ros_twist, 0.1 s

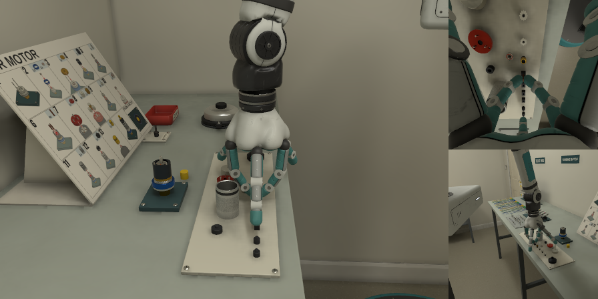R 381 332 882, 0 0 -100, -84 55 0, 149, tips 0 -123 125, 110 -36 130, 5 6 146, -69 95 129, -7 -3 146. Camera 161 889 1212, 42 -82 -39, -90 -44 -3

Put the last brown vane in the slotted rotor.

twist: {linear: {x: -0.003, y: -0.006, z: 0.009}, angular: {x: 0.00, y: 0.00, z: 0.00}}
gripper: {position: 0.147}
thumb: {thumb_x: 0.000, thumb_y: 0.000, thumb_z: 0.000}
index: {index_x: 0.000, index_y: 0.000, index_z: 0.000}
middle: {middle_x: -0.010, middle_y: 0.004, middle_z: 0.008}
ring: {ring_x: 0.000, ring_y: 0.000, ring_z: 0.000}
little: {little_x: 0.000, little_y: 0.000, little_z: 0.000}
